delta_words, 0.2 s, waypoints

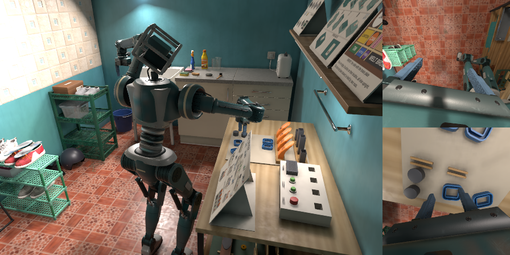R 314 779 1571, 1 100 -1, 24 -1 -97, 57. L -475 457 1847, 0 100 0, 87 0 -49, 110. Base. Camera 870, -1 43 90, 100 3 0

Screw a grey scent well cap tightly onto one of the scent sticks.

R left 11 down 2 away 52 ccw 1 L right 0 B500500500
